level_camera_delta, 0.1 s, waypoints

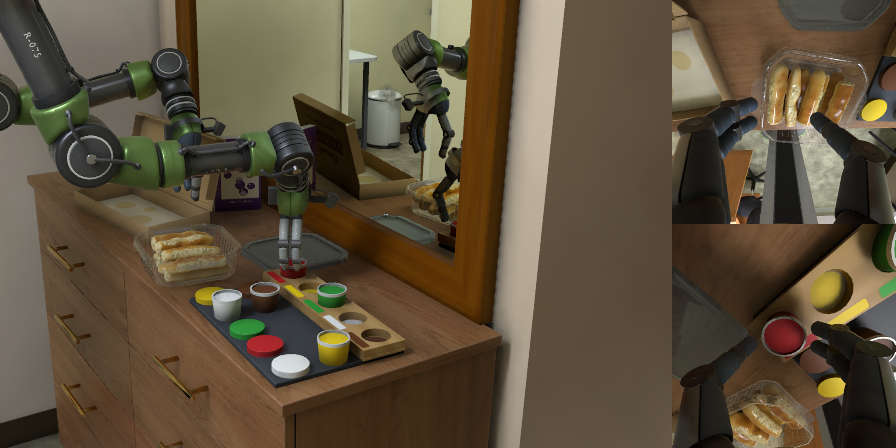R -70 619 1549, 0 100 0, -6 0 -100, 59, tips 0 -38 145, 12 37 146, -12 37 146. L -287 536 1694, 2 100 -3, 47 -4 -88, 58, tips 0 38 146, 12 -37 146, -12 -37 147. Base. Camera 1588, 1 34 94, 100 -2 0

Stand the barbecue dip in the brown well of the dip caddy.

R480470451500500500499t500500500i500500500m500500500 L499500500500500500501t500501500m500499500 B500500500
